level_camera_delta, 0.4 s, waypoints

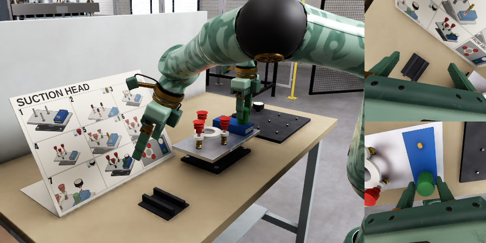R 198 351 1015, 0 100 0, 57 0 82, 46. L -84 329 728, -38 92 11, 28 0 96, 110. Base. Camera 482, 0 35 94, 100 0 0

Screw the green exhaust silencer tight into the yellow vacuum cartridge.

R499500500500401501500 L500500500 B500500500
